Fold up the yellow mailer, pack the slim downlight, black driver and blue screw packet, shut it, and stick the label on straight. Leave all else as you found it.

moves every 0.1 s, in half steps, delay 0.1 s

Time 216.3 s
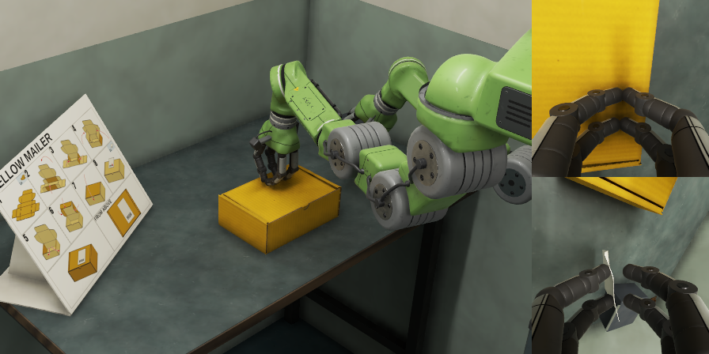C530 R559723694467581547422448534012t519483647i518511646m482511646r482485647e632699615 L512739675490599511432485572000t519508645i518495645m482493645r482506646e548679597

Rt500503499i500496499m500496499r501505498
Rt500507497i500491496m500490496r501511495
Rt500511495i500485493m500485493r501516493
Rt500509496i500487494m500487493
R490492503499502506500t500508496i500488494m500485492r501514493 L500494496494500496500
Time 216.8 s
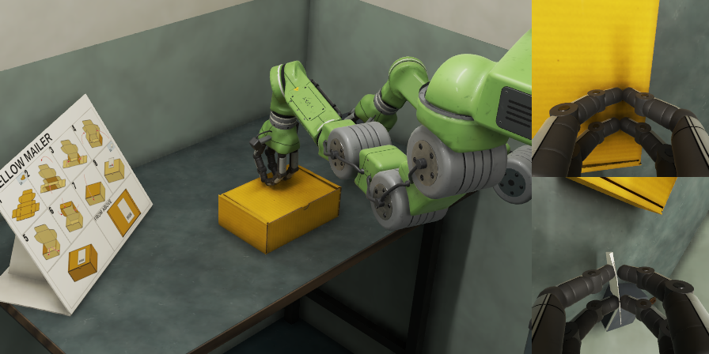C530 R559723694467581547422448534000t519489644i518503643m482505644r482492644e632699615 L512739675490599511432485572000t519508645i518495645m482493645r482506646e548679597

R469474513498504522500t500510496i500486493m500482490r501517492e496496506 L498454500485500489500e479442534
R451464514497506536500t500511495i500485491m500480489r501519490e495492508 L485426493483500487500m500503499e469428536
R442464503496508542500t500512494i500483490m500479488r501520489 L462430471491500491500i500502499
R442474479496508542500t500514493i500480488m500476485r501523487 L444456445t500503501i500497501m500499501r500501500
R444488455499506540500t499517491i500477485m500474482r501527484 L439466437t500502501m500500501
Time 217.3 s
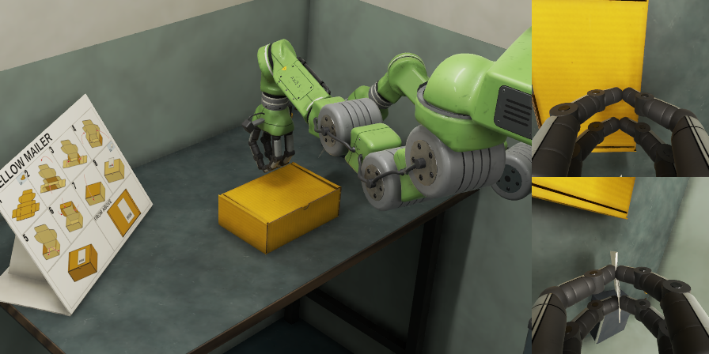C530 R550717697453574547435434538000t519490644i518502642m482504643r482493643e631698617 L509729674497600503432496573000t519508645i518495645m482493646r482506646e544669601

R449500439503504534500i500476484m500473481r501528483 L448472447
R451508436508502529500r501528483 L472486470i500500501m500502500r500499500
R453512436510502523500r501527483 Lt500499500
R457516438510500519500r501527483 Lt500498500i500502500m500502500
R457516436510500519500 Lt500494497i500510494m500511494r500489494
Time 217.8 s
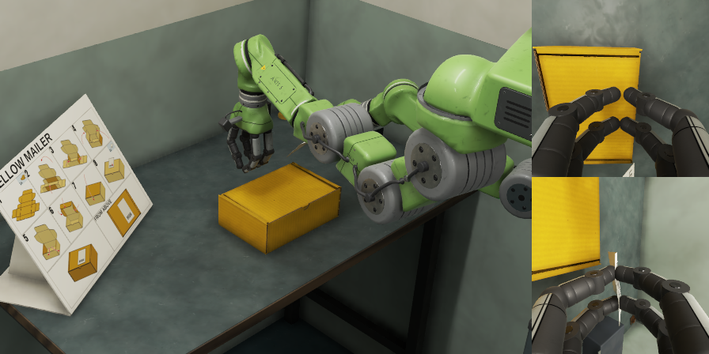C530 R535717683436557552457418538000t518490644i518501642m482503643r482493643e636704609 L498724663498600503432496573002t519510646i518492647m482493647r482507647e539669596

R459520434512500519500 Lt500485491i500524485m500525485r500475485
R459522434513500517500 Lt500477486i500534476m500535475r500465475
R463526435513500517500 Lt500483490i500525484m500527482r500472482
R475532444509498515500 L508500505t500491495i500516491m500518490r500482490
R495542459505498508500 L521504518t500498499i500505498m500508496r500492496
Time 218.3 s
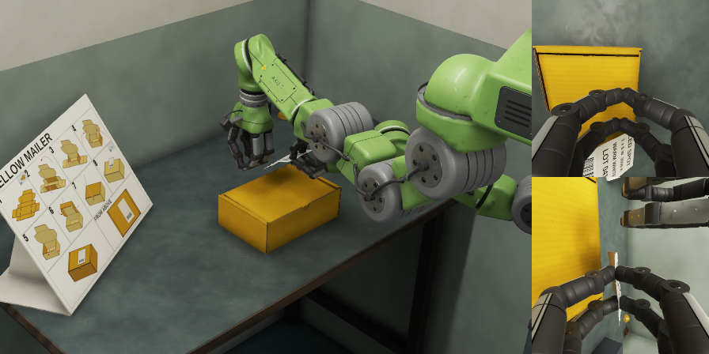C530 R525722667429541557471409530000t518490644i518501642m482503643r482493643e640710604 L499724664497600502432496573000t519507644i518497644m482495645r482505645e539669596

R510546475 L532506529t500503500i500498500m500500499r500500499
R515544483 L535506533t500503500i500498500
R515536487 L535506533i500499500
R513528489 L536506531t500497499i500504498m500506497r500494497
R507520491 L530504525t500486494i500518490m500519489r500480489
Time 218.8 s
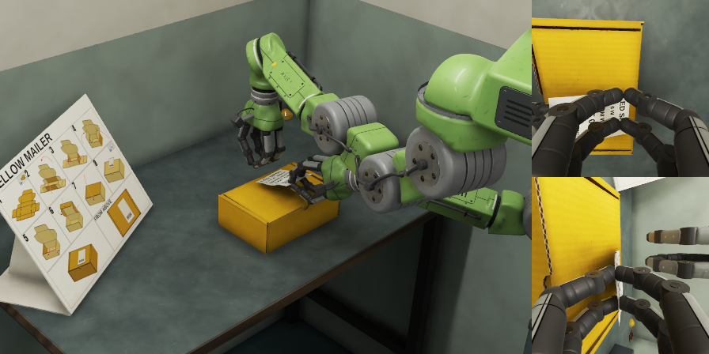C530 R526733661427537557474407527000t518490644i518501642m482503643r482493643e646714602 L506726672498600502431497573000t519511645i518495644m482493645r482507645e542666602

L517502511t500478488i500529480m500530479r500469479
Lt500481489i500527482m500528480r500472480
Lt500488493i500518489m500519488r500481488
Lt500496497i500508496m500510495r500491495
Lt500503500i500498501m500499500r500501500
